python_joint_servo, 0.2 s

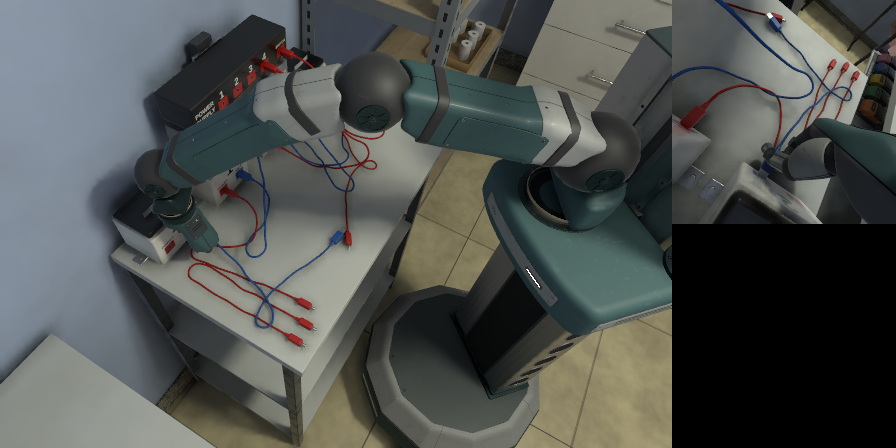R joints 18 69 57 57 -144, 665 -227 34, 31 -47 -82, -50 66 -57, 0, tips 48 55 113, 20 45 119, 6 40 64. Torso joints 714. Base. Camera 575 334 841, -20 -53 -82, -96 29 5
arm.servo_j([0.310, 1.203, 0.990, 1.002, -2.509])
arm.gripper.move(0.000)
arm.move_thumb(0.048, 0.055, 0.113)
arm.move_index(0.020, 0.045, 0.119)
arm.move_middle(0.006, 0.040, 0.064)
torso.move(0.714)
base.move(0.000, 0.000, 0.000)

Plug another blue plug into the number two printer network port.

arm.servo_j([0.317, 1.240, 0.920, 1.034, -2.524])
arm.move_thumb(0.035, 0.054, 0.116)
arm.move_index(0.020, 0.044, 0.118)
